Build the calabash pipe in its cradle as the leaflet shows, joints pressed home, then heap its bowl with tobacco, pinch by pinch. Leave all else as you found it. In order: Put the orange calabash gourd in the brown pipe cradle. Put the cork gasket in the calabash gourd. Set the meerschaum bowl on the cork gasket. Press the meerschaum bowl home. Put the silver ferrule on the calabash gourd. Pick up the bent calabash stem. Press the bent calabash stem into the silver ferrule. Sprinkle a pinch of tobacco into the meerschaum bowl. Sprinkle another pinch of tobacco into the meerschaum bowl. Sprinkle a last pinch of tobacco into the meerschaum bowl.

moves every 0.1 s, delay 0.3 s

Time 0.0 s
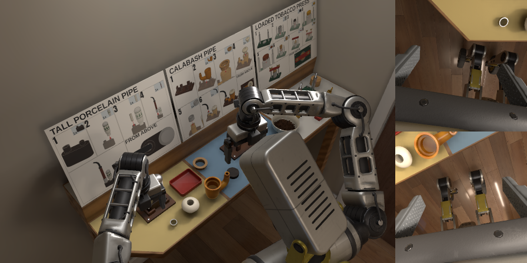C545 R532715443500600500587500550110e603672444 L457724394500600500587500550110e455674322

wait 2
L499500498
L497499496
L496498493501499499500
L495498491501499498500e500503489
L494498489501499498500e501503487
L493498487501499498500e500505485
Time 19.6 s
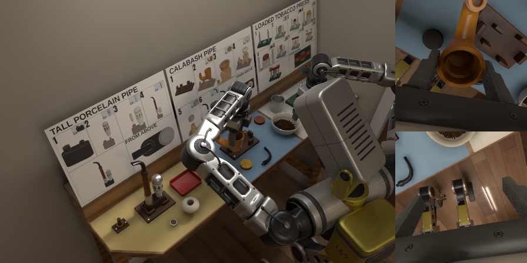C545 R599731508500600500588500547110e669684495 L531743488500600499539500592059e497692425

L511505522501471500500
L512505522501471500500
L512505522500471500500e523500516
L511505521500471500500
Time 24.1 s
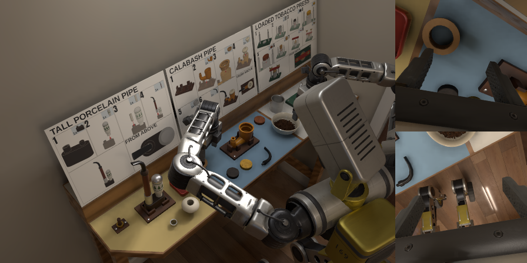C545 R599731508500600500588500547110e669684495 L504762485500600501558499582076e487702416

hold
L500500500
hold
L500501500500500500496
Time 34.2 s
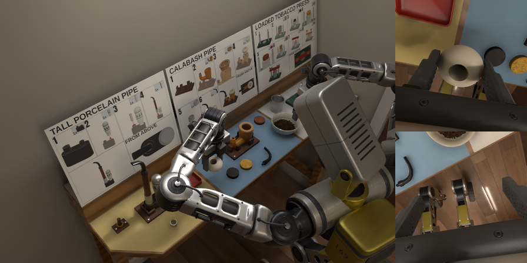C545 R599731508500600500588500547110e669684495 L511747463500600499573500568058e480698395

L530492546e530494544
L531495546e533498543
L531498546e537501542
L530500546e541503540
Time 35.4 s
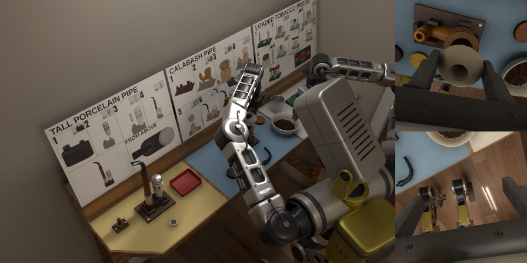C545 R599731508500600500588500547110e669684495 L544742513500600500573500568058e521695444

L498506502495500508500
L498508502494500510500
L498507502495501509500
L499504501497500505500
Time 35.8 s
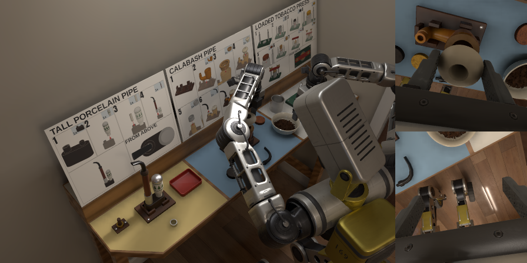C545 R598731508500600500588500547110e669684495 L543743513497600498573504568058e522695445

L499501500499500502500
hold
hold
L500505500
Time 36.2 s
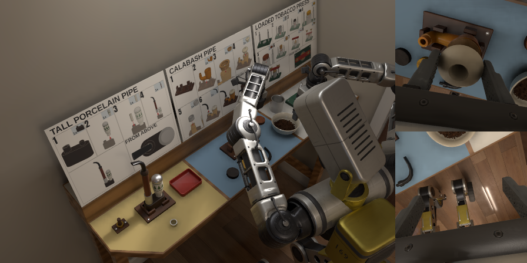C545 R599731508500600500588500547110e669684495 L543745513486599491573516567058e531697449

L500511500
L500513500
L500511500500500500520
L500506500
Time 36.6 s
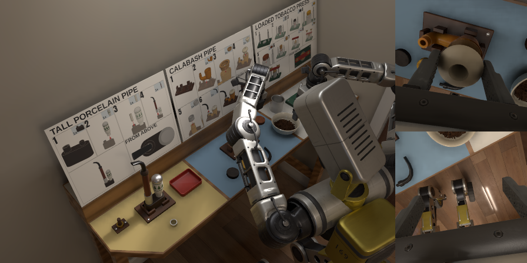C545 R599731508500600500588500547110e669684495 L542746513486599492573516567058e530697449

hold
hold
L500501500500500499500
L501502500502500496500
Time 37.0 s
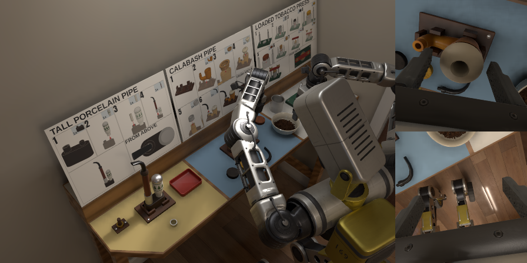C545 R599731508500600500588500547110e669684495 L542750513486599492573516567078e529699449

L502504499505500492500e480495492
L503504498506500491500e475497489
L503503498505500492500e479500491
L502502499503500494500
hold
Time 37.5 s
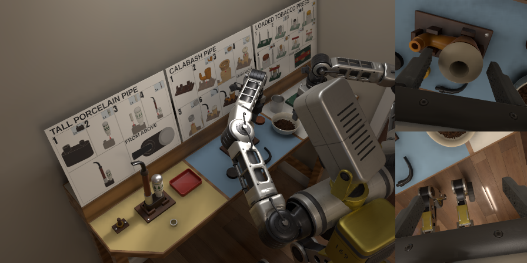C545 R599731508500600500588500547110e669684495 L543751513492600495573509567078e525699447

hold
hold
L500500500500500500460
L500500500500500500460
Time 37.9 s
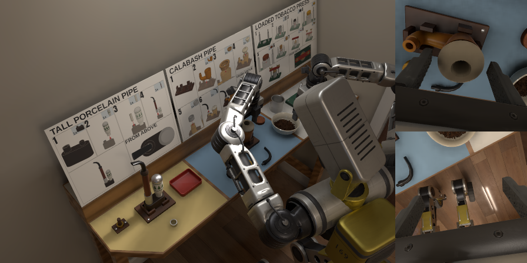C545 R599731508500600500588500547110e669684495 L544752513500600500574500568078e519699445

L500500500500500500462
hold
L500502500
L500505500
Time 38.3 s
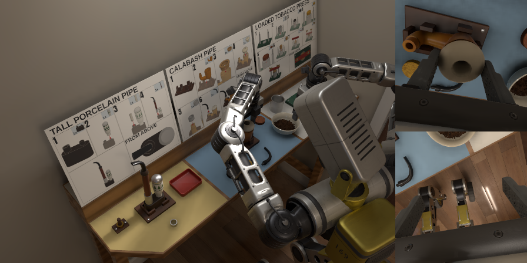C545 R599731508500600500588500547110e669684495 L544752513501600500574499568059e519699445

L500509500
L500512500
L500514500
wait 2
L500509500
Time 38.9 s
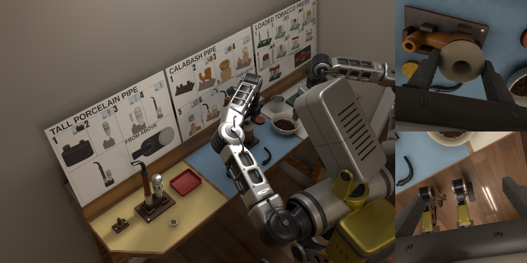C545 R599731508500600500588500547110e669684495 L544752513500600501574499568059e518699445

L500504500
L500500500
L500497500
L500496500
hold
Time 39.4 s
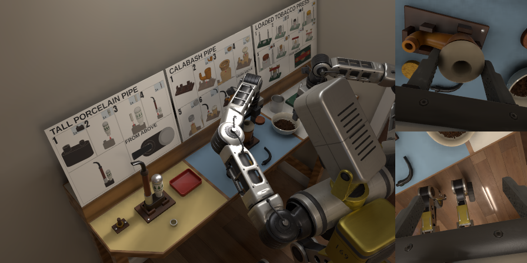C545 R599732508500600500588500547110e669684495 L544753513500600501574499568059e518699445

hold
hold
L500502500
L500504500500500501519
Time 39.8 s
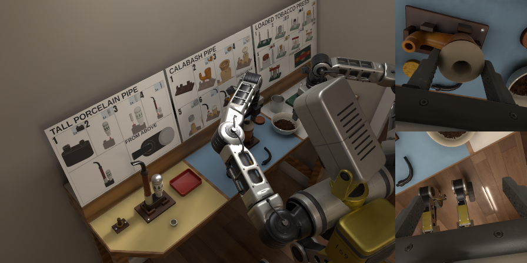C545 R599731508500600500588500547110e669684495 L544752513501600500574500568059e519699445

hold
L500501500500500500500
hold
L500498500
L500487499
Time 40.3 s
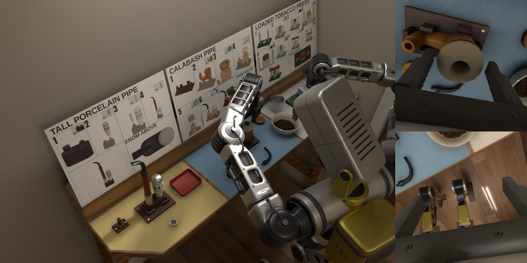C545 R599731508500600500588500547110e669684495 L544753513500600500574500568078e519699445

L498476497
L491477487500500500497
L482485476500500500495e474485479
L474491464e462486469
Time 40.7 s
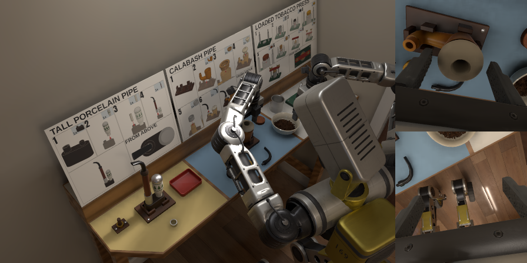C545 R599731508500600500588500547110e669684495 L544750513500600500574500568078e519699445

L470494457500500500496e457490463
L468496454e459494460
L467497454499500500497e463497457
L467497454
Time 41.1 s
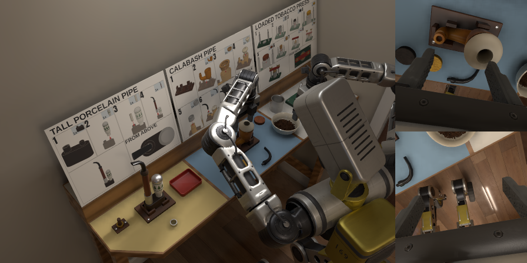C545 R599731508500600500588500547110e669684495 L537743503500600501574500568073e509693436

L468496454499500500497
L468496454
L467496454499500500497
L467498454e482507451
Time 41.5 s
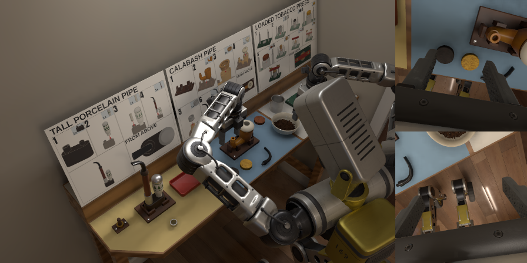C545 R599731508500600500588500547110e669684495 L523741483500600501574500568066e492691418

L467500454499500500496e485509450
L467505454
L467511455
L469518457
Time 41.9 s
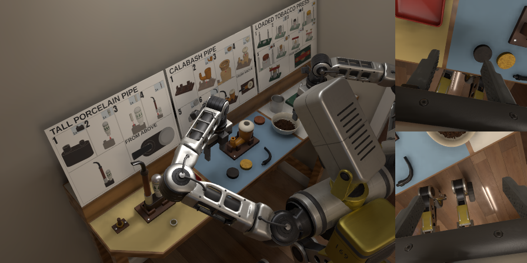C545 R599731508500600500588500547110e669684495 L509740463500600501574500568060e482694397

L470523459499500501495
L471527460
L472529461500500500497
L473530461
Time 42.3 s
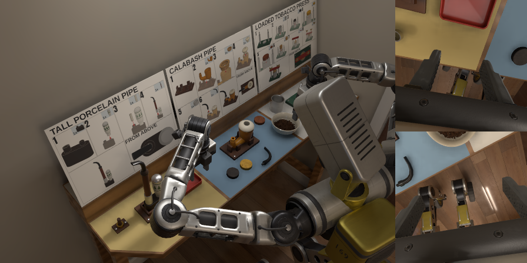C545 R599731508500600500588500547110e669684495 L495744444500600501574499567056e477703375

L474529463
L478524469499500501500
L484517477
L492509488
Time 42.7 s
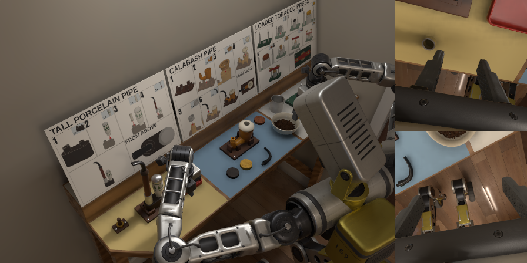C545 R599731508500600500588500547110e669684495 L483757427500600501574499567048e480715355

hold
hold
hold
L499509501500500500491
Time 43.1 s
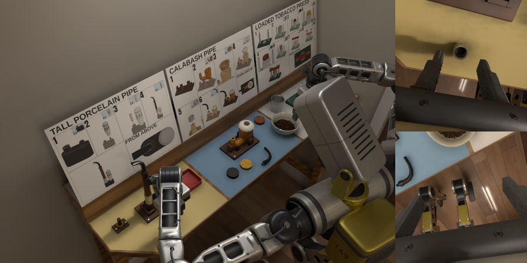C545 R599731508500600500588500547110e669684495 L476765416500600500574500567048e484720345

L499517501500500499489
L500520501
L500517500
L500510500
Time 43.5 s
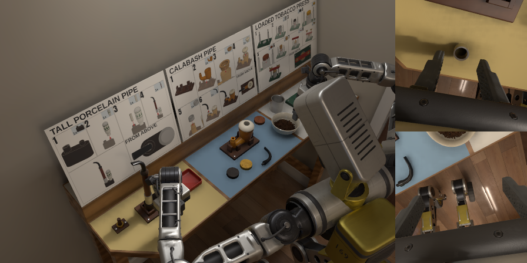C545 R599731508500600500588500547110e669684495 L476766416499600500574501567039e484720346

hold
hold
L500500500500500500471
hold
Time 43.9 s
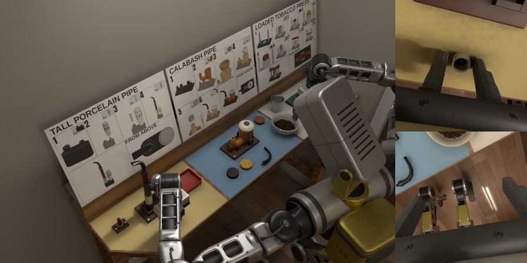C545 R599731508500600500588500547110e669684495 L475773417500600500574500567037e484721345

hold
hold
hold
hold
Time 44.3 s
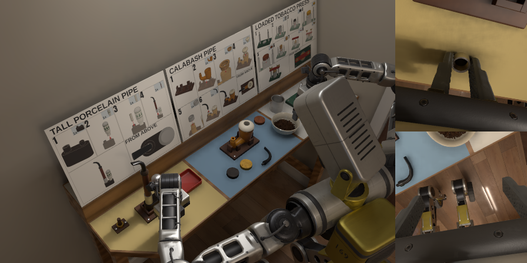C545 R599731508500600500588500547110e669684495 L475773417500600500574500567023e484721345

L500487500
L501475502
L507470510
L513473520
L520480531
L525487539e488477539
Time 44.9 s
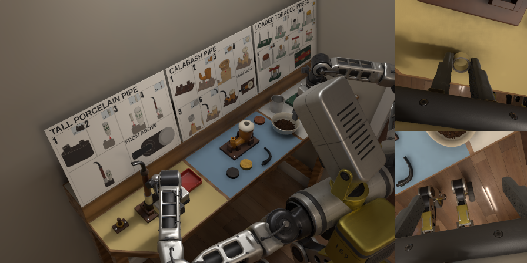C545 R599731508500600500588500547110e669684495 L476768417500600500574500567023e484720346

L528491543e489476542
L527490543e493476545
L528492542
L528491542
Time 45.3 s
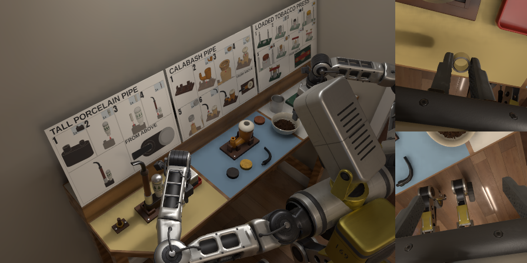C545 R599731508500600500588500547110e669684495 L484759429500600499574500567023e479713358

L528491542
L528491542
L528491543
L528490543
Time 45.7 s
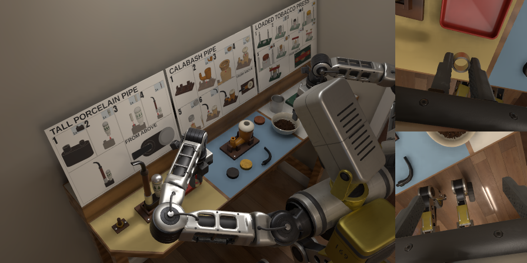C545 R599731508500600500588500547110e669684495 L496755448500600499574500567023e477704379

L528491542e517486545
L527491542
L527490542
L527491542
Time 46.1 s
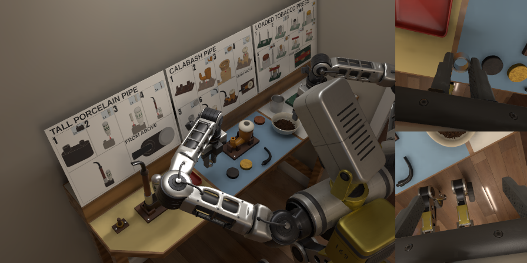C545 R599731508500600500588500547110e669684495 L508751466500600499574500567023e481698400

L527491542
L526492540
L522493533e529496529
L515495524
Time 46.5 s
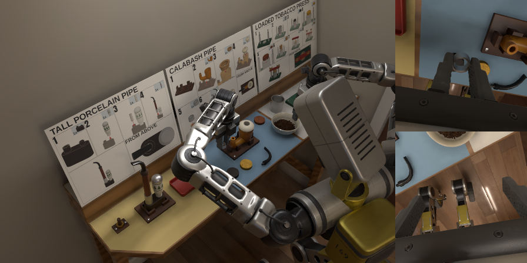C545 R599731508500600500588500547110e669684495 L520746485500600499574500567023e491694419

L507497513
L502499504
hold
hold
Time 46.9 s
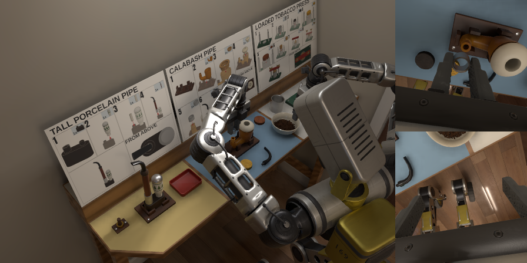C545 R599732508500600500588500547110e669685495 L529743499500600499574500567023e504693432

L499511499501499501500
L499522499
L499528499501500501500
L499527500
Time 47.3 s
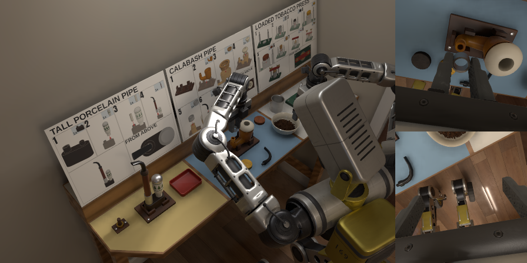C545 R599731508500600500588500547110e669684495 L530743500500600500574500567023e504693433

L499523500
L499516500
L500508500
hold
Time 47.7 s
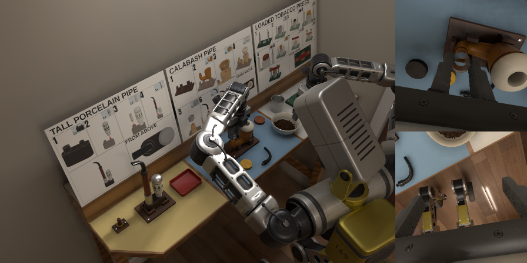C545 R599731508500600500588500547110e669684495 L530754500499600501574500568023e502697433

hold
L500501500
R499501499499501500494 L500501500500500500514
R495505496496506501500
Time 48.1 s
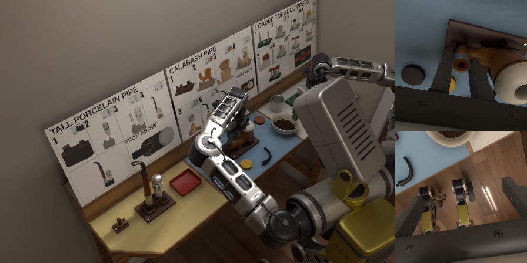C545 R599731508500600500588500547110e669684495 L530758500499600502573500568023e501700433

R489511492493512502484 L500499500
R484516488490518502500 L499489499e501491498
R480520485487522503491 L497479497502502501500
R478521483485523504500 L489476487505506503500
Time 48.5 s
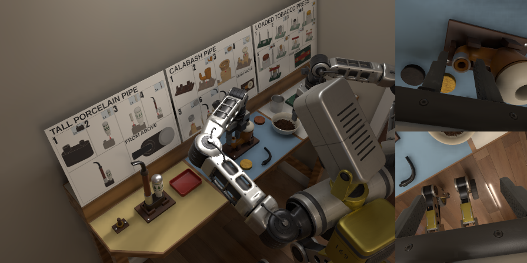C545 R597733507499600496591503541094e669685495 L530758500499600501573500568037e501700433

R478521483485524504490 L480479477508510504500
R477520484485524504500e496509505 L474481470511512504500
R477520484485524504490 L472482467512514505500
R477520485486524504500 L471482466512515506500
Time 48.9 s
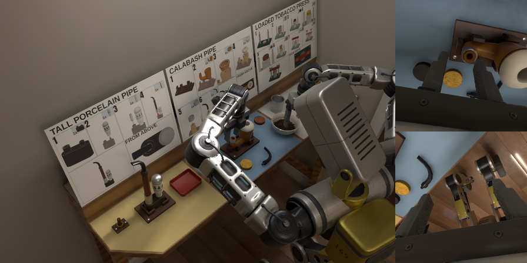C545 R588742501490597478599512509075e665688498 L526750496496600507577499563037e499695429

R478520485486524504490 L471481466511515506500
R478520485485524504500 L471481466511514506500e481506442
R477520486485524504490 L472482466512514506500e485510438
R477520487486523504500 L473482466512515506500
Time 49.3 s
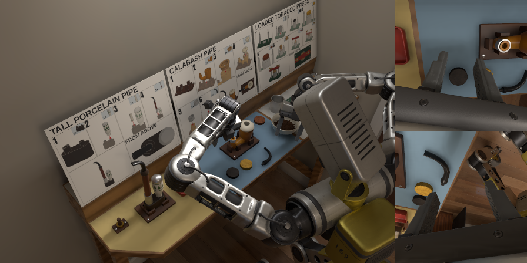C545 R578750494474590464594515470055e663693501 L514742482492596526589495545037e485693407

R478518487487522504495 L473482467511514505500
R482515490489519503500e499507502 L478485473509511504500
R487511493492514503500e499503501 L485490481506508503500
R493506497495507502500e500503501 L492495490503504502500
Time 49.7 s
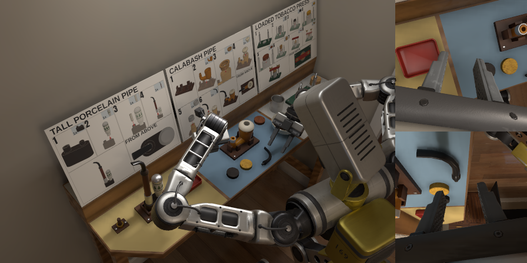C545 R568759488455579458577509436040e663699503 L502734467491589545597498523037e478698381

Re500503501
hold
R501500500501500500500
L500500500
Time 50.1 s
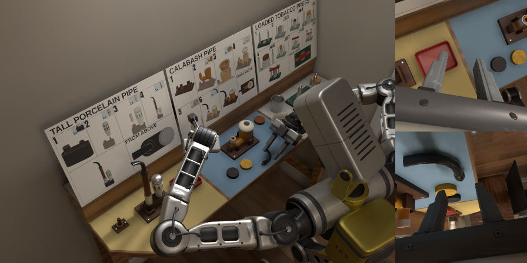C545 R564763485446573458564504423040e662702504 L496730460493584553599500513037e478706366

hold
R499501500500500500491
R497509499
R496517497
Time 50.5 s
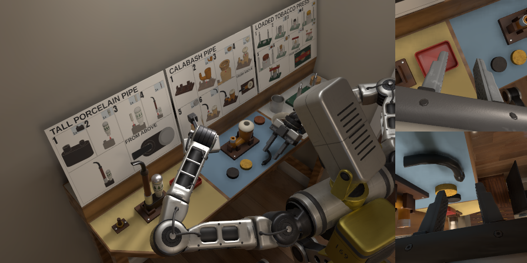C545 R564763485446573459564504423040e663702504 L496730460493585553599500514037e478706366

R496520497
R496518497
R498511498
R499504499
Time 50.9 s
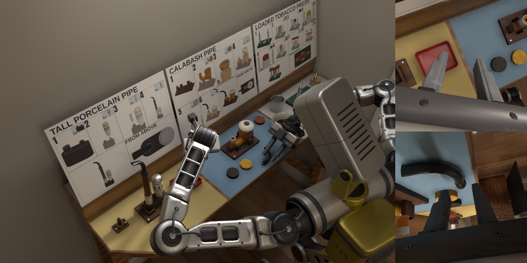C545 R563768484446573459564504423031e661703504 L496730460493585553599500514037e478705366

hold
R500500500500500500469
hold
hold
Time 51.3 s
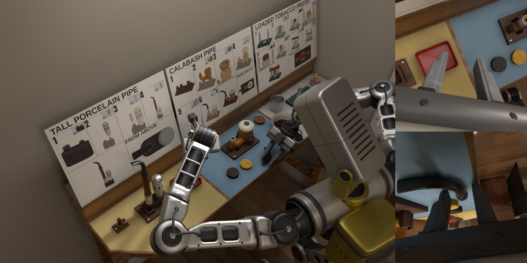C545 R562772484446573459564504423031e659706505 L496730460493585553599500514037e478705366

hold
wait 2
R500486500
R500471500
R499459501502499500500
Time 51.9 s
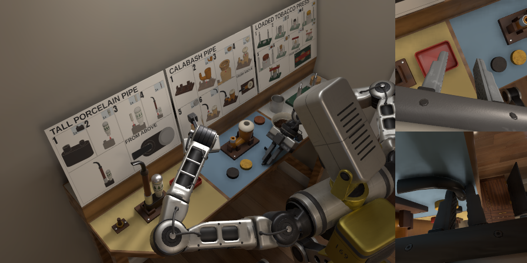C545 R562772484446573459564504423015e659706505 L496730460493585553599500514037e478705366

R497455501505496499500e500473493
R493462503512492499500e490470492
R490474505518488498500
R488487507522485498500
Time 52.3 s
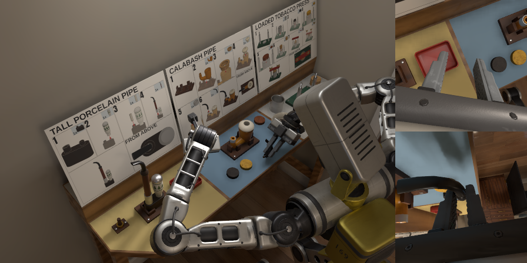C545 R561759484446574460565506424015e661701504 L496730460493585553599500514037e478705366

R486494508524484498500
R486498508524484498500
R486498508524484498500
R486498509524484498500
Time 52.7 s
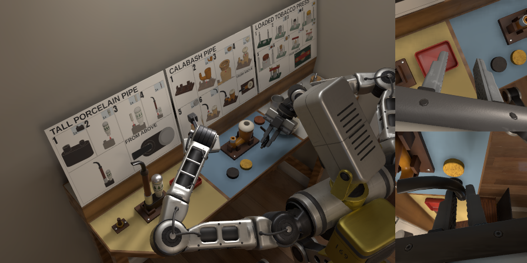C545 R557749486455585472578523442015e654689501 L496730460493585553599500514037e478706366

R485497508524483498500
R485497508525483498500e478482486
R485497509525484499500e479482485
R485497509524484499500e480484485
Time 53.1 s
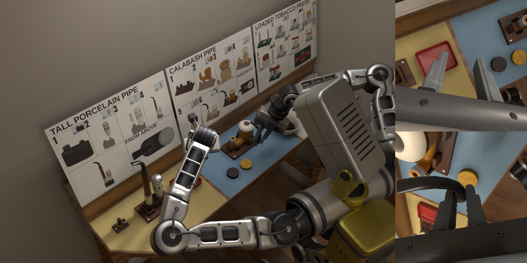C545 R551748490462592495590535474015e643682497 L496730460493585553599500514037e478706366

R484498508524484498500
R484499508524484498500
R484498508524484498500
R484498508524484498500
